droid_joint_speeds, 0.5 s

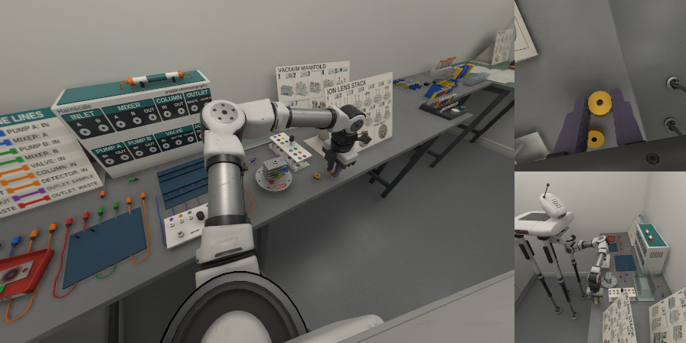R joints 0 109 99 93 72 73 -9, 616 -422 38, 1 -13 -99, -99 -15 1, 23. Torso joints 612. Base. Camera 248 -21 505, 67 -18 -71, -26 -96 0

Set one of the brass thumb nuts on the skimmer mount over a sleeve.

[-0.44, -0.14, -0.09, 0.49, 0.43, -0.73, -0.19, 1.00, 0.000, 0.000, 0.000, 0.000]
